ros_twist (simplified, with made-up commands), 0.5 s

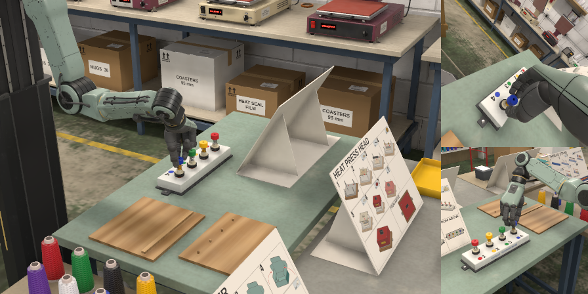R 467 125 100, 0 0 -100, -34 94 0, 31, tips 19 31 149, 31 81 150, 8 81 149, -14 48 80. Base. Camera 1587 -1248 988, -52 74 -43, 82 57 -2

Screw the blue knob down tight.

twist: {linear: {x: -0.001, y: 0.001, z: -0.002}, angular: {x: 0.00, y: 0.00, z: -0.05}}
gripper: {position: 0.018}
thumb: {thumb_x: 0.000, thumb_y: 0.012, thumb_z: 0.000}
index: {index_x: 0.000, index_y: -0.016, index_z: 0.000}
middle: {middle_x: 0.000, middle_y: -0.013, middle_z: 0.000}
ring: {ring_x: 0.000, ring_y: 0.000, ring_z: 0.000}
cmd_vel: {linear: {x: 0.000, y: 0.000}, angular: {z: 0.000}}
